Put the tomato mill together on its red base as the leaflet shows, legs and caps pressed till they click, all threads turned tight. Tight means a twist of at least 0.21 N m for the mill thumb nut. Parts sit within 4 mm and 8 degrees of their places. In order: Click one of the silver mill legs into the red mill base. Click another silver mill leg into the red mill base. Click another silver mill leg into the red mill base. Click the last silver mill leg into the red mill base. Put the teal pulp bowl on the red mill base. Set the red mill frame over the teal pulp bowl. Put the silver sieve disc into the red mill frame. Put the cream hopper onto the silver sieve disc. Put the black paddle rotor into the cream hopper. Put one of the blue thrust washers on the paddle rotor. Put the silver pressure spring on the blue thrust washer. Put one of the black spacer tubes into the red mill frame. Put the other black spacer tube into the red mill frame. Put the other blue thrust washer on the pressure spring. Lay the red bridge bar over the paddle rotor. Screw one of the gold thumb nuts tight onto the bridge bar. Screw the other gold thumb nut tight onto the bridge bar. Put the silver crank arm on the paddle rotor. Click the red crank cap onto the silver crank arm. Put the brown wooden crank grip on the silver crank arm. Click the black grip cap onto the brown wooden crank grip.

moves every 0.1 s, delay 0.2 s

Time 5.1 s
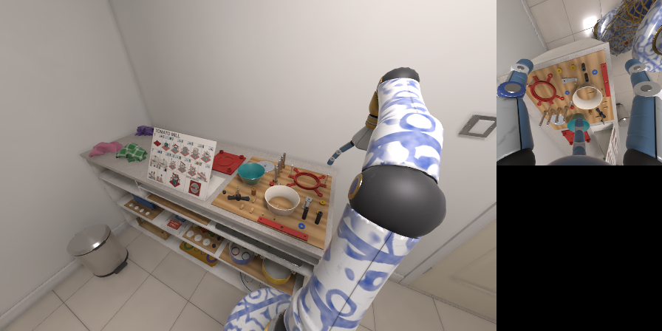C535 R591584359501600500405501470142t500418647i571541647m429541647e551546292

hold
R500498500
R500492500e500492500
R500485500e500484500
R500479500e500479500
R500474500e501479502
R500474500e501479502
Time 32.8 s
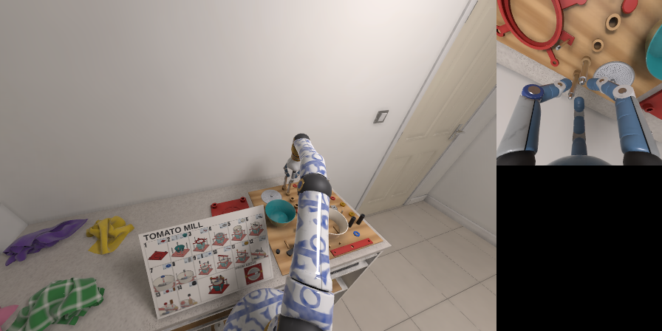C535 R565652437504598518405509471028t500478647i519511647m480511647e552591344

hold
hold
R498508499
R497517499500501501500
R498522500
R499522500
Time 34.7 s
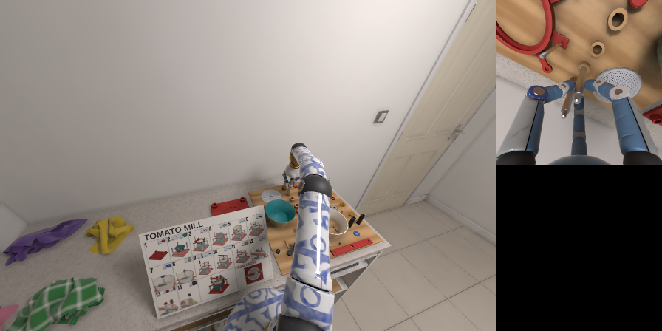C535 R564664436503598518404509472016t500484647i514508647m485508647e553592345

R500496500t500517491i479488486m521488486
R500491500t500515492i481489488m519489488
R498484499
R494478499t500513493i482490489
R483476497i482491489m518490489
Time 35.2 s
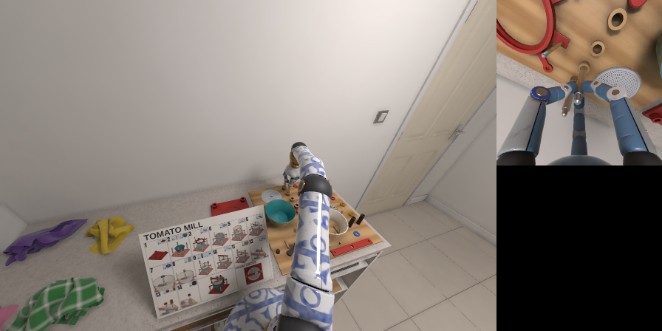C535 R564662436503598518404509472010t500488646i512506646m488507646e553591344

R468479494499500500500i483491489m517490489
R454484491
R444487490498499500500
R439490489
R438494488498500500500
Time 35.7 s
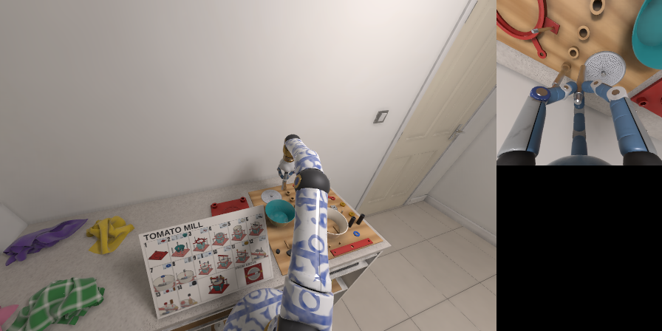C535 R549652434504598518404509472010t500488646i512506646m488507646e544581341

R438496488497500500500
R438498489e476497500
R439502489498499501500
R441504489498500501500
R449504490
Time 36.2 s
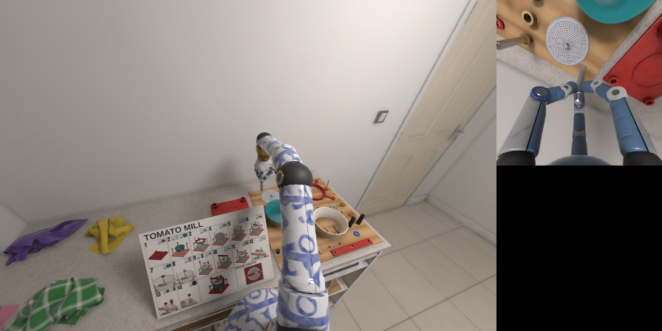C535 R516649428504599515404508471010t500488646i512506646m488507646e531576339

R461503493499500501500
R476502496
R490501498
hold
hold
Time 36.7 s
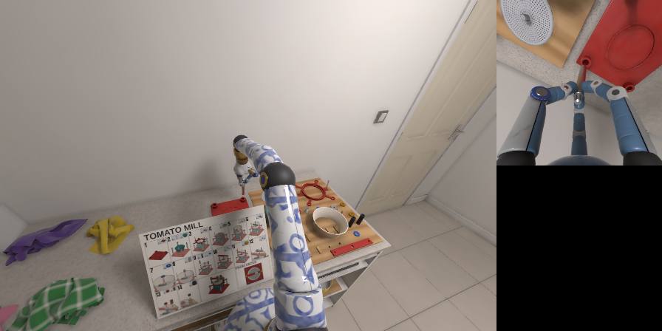C535 R495651424503599513404506471010t500488646i512506646m488507646e522578340

hold
R502508498
R503516497501499501500i482492489m517489489
R503518498
R502515498
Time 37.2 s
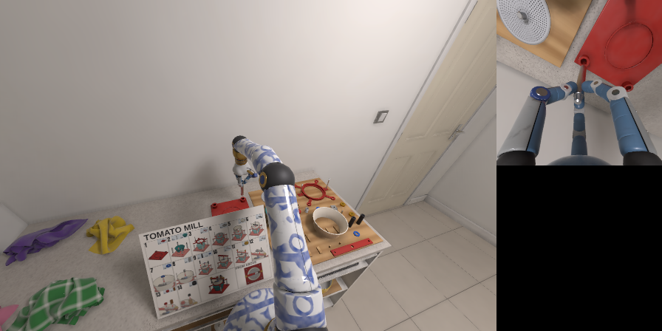C535 R495654424502599513404506471010t500488646i512506646m488507646e523577340

R501512499
R501509499
hold
R500501500
hold
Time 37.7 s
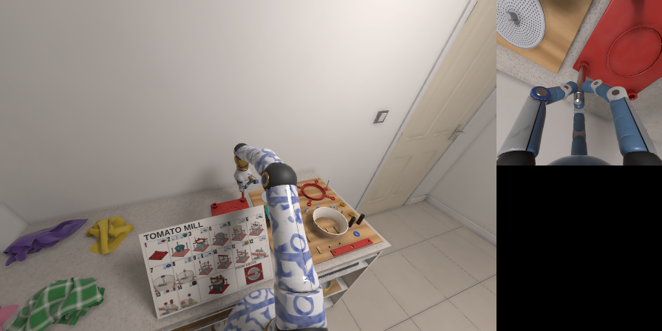C535 R496661423501599514405506470010t500488646i511506646m488507646e524578340

hold
R500505500501500500500t500516491i479490486m520487486
R500509500t500524484i469484475m530482475
R500509500t500526482i467483472m532481472
R500506500t500526482i467482472m533481472
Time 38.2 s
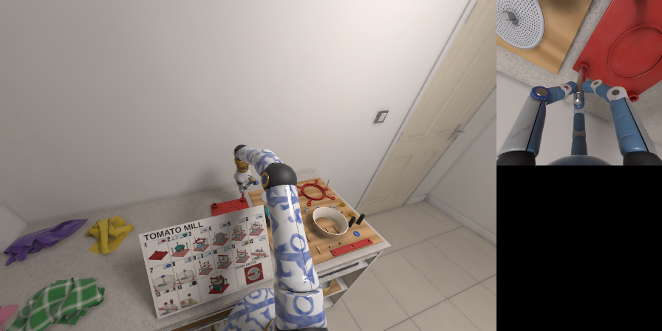C535 R496663423502599515405506470009t500488646i511506646m488507646e524578341

R500507500t500527481i466482470m534480469
R500509500
R500509500m535479469
hold
R501504500
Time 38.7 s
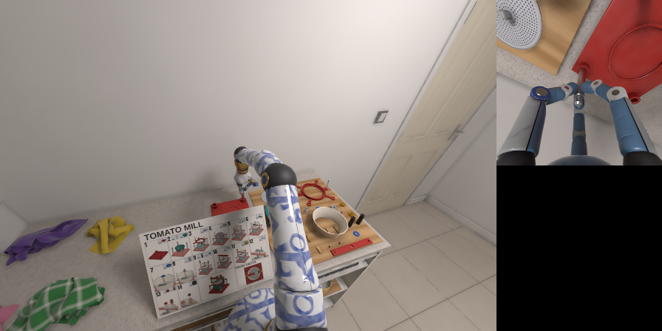C535 R496664424501599515405506470008t500489645i511506645m488507645e524578341

R501501500
R501500500
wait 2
Rt500514492i480490488m520488487
R501500500t500499500i499500500m501500500
Ri501500500m499500500
R501499500t500499500i501500500m499500500
R500496500t500499499i501500499m499500499
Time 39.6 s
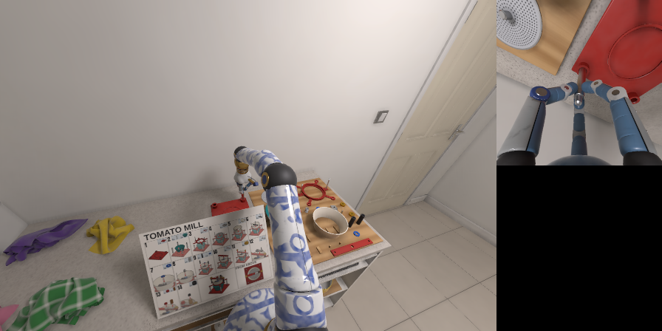C535 R496663423501599515405506470012t500488645i512507646m486508646e524578341

R500489500t500498499i501501499m499500499
R500479500t500493501i505503500m496503500
R502472501t500493502i506504501m495503501
R508474503t500494502i505503501m497502501
R516480507501500500500
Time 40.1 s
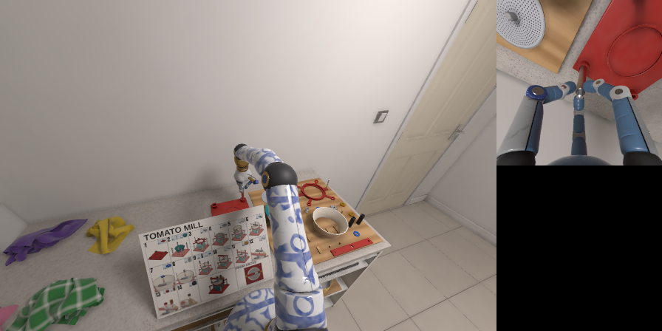C535 R496657423501599515405506471021t500483645i516509645m483510646e524576339

R530486512502500500500t500498500
R543490516504501499500
R551494519505501499500t500499500
R554497521506500499500
R556501522506500498500
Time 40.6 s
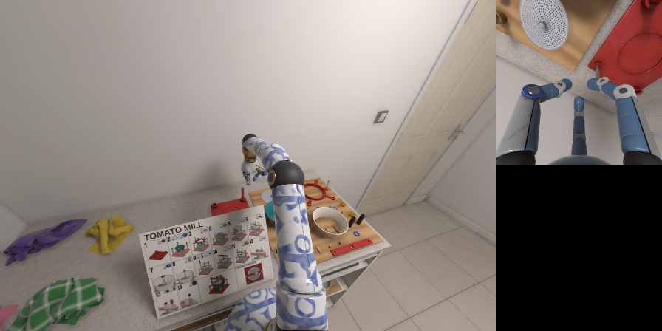C535 R511648429502598519404508471028t500478646i519511646m481511647e531575339

R556503521507501498500
R556505521507501498500
R556507521507501499500
R553509521506501499500
R549509519505500499500
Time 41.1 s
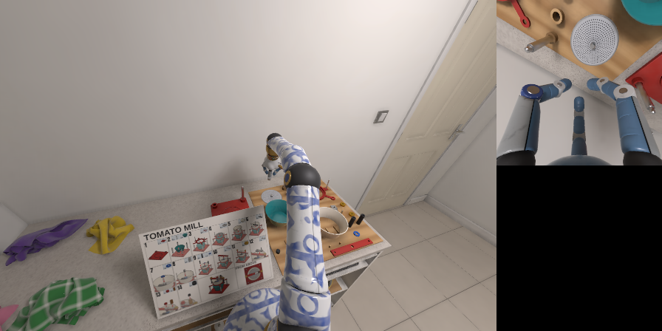C535 R540649440505596529405513473028t500478646i519511646m481511647e543581341

R539508515504500499500
R528507511503501499500
R515504506
hold
hold
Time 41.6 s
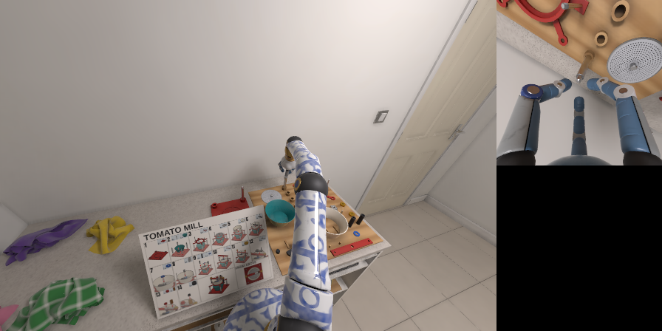C535 R561654448506594535405516474028t500478646i519511646m481511647e550591345

hold
hold
R498507502501499500500
R496516503
R497521502
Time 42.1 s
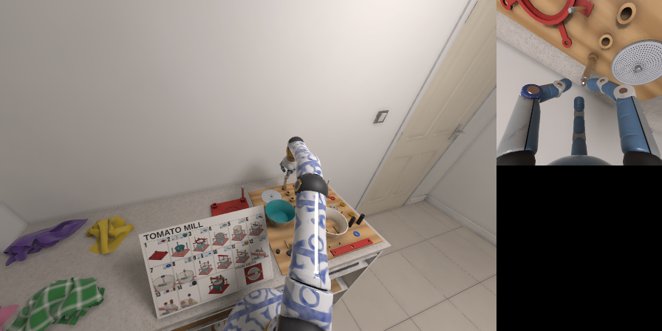C535 R561654449506593535405516475028t500478646i519511646m481511647e550591345

R498521501
R500517500
R500512500
R500506500
R500502500
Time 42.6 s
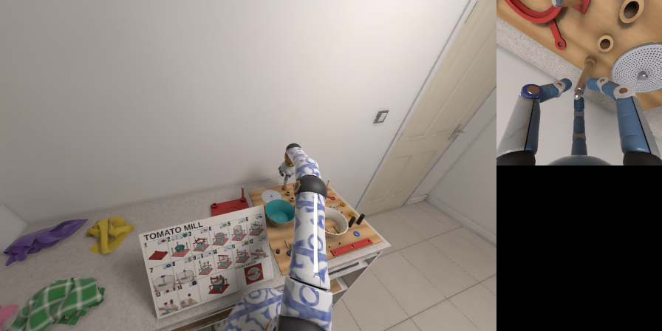C535 R560664449506593536405516474028t500478646i519511646m481511647e551594346

hold
hold
Rt500502500i498499500m503499500
Rt500508500i493496500m505497500
Rt500504500i492495500
Rt500505500i496498500m505497500
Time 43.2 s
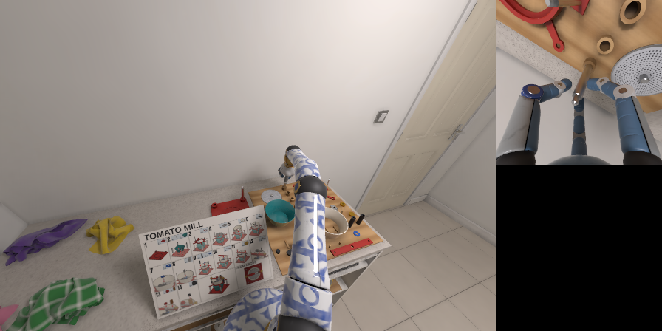C535 R560665450506593536405516474023t500481646i517510646m483510647e551594346

Rt500501500m502499499
Rt500513494i486492491m516491490
Rt500523486i473484479m528484478
Rt500524485i472484478m528483478
R500498500i472484478m527483478
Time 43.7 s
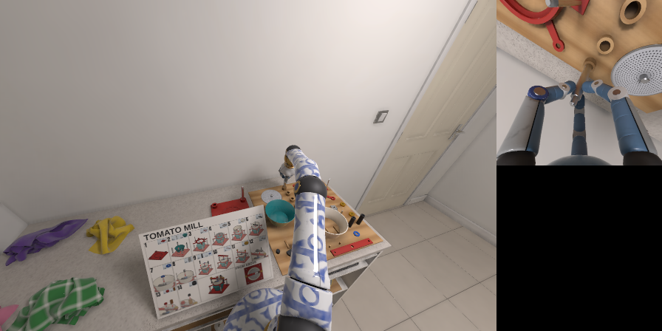C535 R560665449506593536405516474011t500486645i511506645m489507645e551594346

R500493500t500524485i471483476m528481477
R499487500t500527482i468482472m531480473
R496480500t500528481i467481471m531479472
R490477499
R475479497
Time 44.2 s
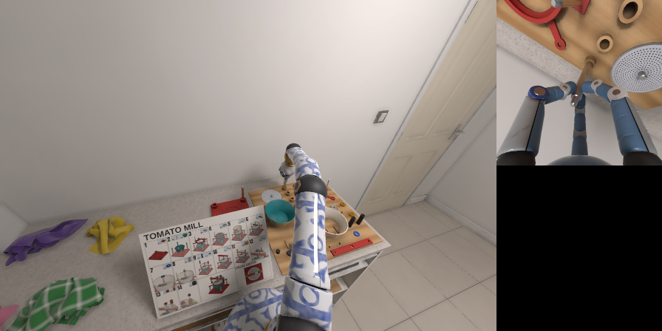C535 R560660449506593536405516474009t500487645i511506645m490508645e550593346

R459481495499500500500
R446485493
R440489491498499500500
R438491488498499500500i468482472m529478473
R438492486497500500500
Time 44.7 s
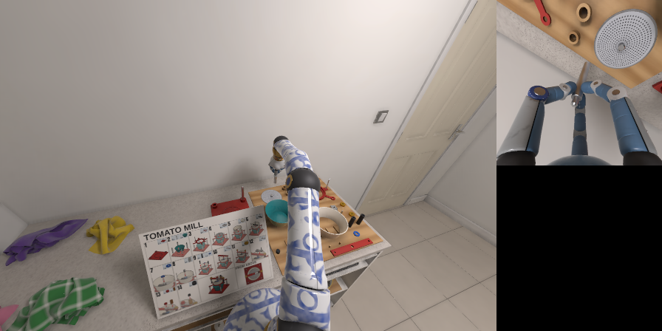C535 R538651447506593535405516473009t500487645i511506645m490508645e540584343

R438493484497500501500
R439495483
R440496479498500500500
R440498476497500500500
R441500474497499501500
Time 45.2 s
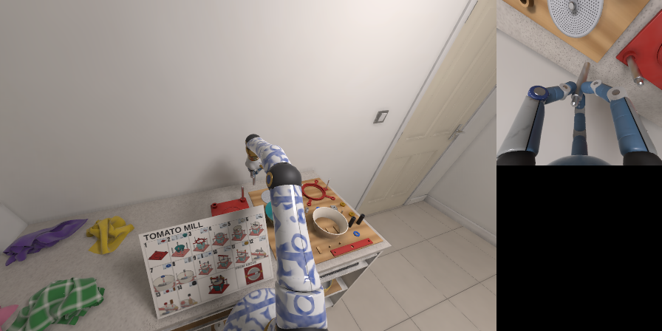C535 R505648438506595532405515473009t500487645i511506645m490507645e524577340

R443502472497499501500
R445503469
R445505467498500500500
R447506467498500500500
R452506468498500500500m529477473e481498492
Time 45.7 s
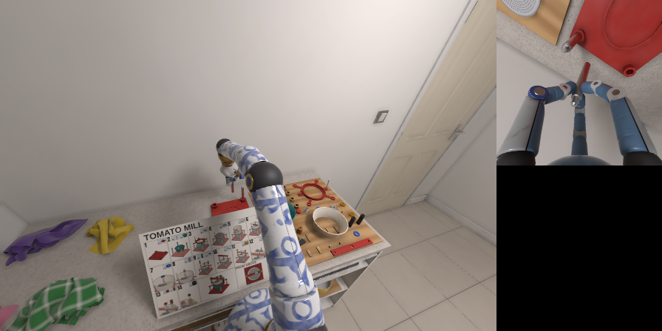C535 R475649423505596529405513472009t500487645i511506645m490507645e510573334

R462505473498500501500
R473504481
R486502490
hold
R500499500
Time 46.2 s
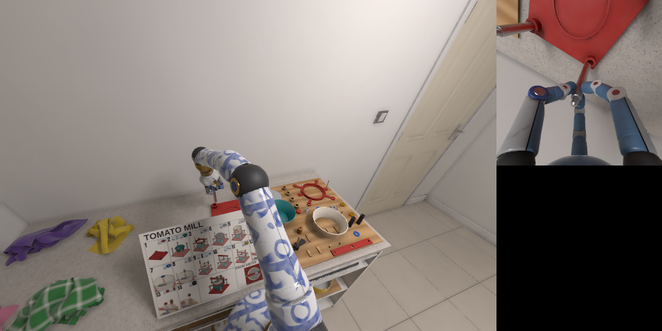C535 R457652411504596527405512472009t500487645i510506645m489507645e503573331

hold
R500501500
R500507500502500500500
R500514501504500501500i468483472m528477474
R500516501
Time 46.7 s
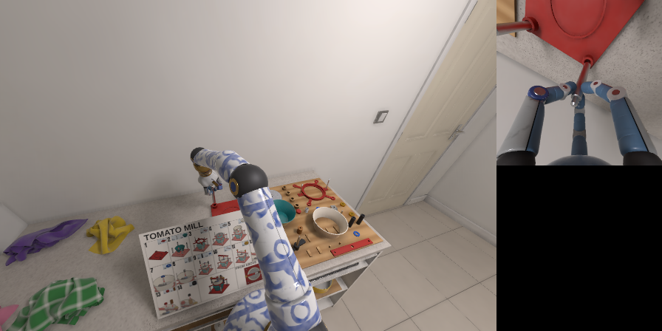C535 R456653411504596528405512472009t500487645i510506645m489507645e503573331

R500514501502500501500
R500511500
R500508499
R500504500
hold
